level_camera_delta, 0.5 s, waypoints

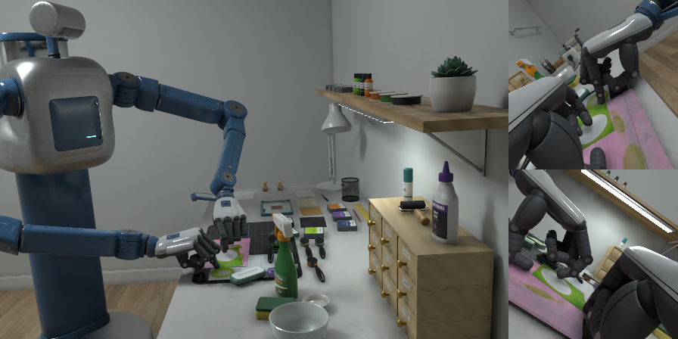R -160 585 1375, 65 75 9, 75 -66 3, 0, tips 30 62 114, 25 66 176, 8 62 105, -14 57 94, -32 55 85. L -136 589 1482, 3 95 -30, -14 30 94, 26, tips 24 -33 154, 24 -99 157, 9 -62 105, -14 -57 94, -30 -55 85. Camera 1367, -1 20 98, 100 6 0

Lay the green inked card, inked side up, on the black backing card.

R500501501500498500500t500501499i500502501m500500500r500500500l500500500 L506500484500500500499t500499500i500500500m500500500r500500500l501500500
